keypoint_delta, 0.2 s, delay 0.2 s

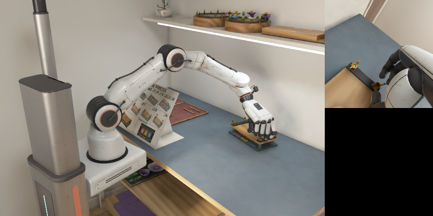R 466 736 1378, 2 100 -3, 59 -4 -81, 21, tips 24 37 154, 24 97 157, 9 62 105, -14 57 93, -30 56 84. Base. Camera 799, 0 38 92, 100 1 0

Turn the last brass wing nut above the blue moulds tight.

R483496503505500496500500504t500500500i501500500m500500500r500500501l500500501 B500500500
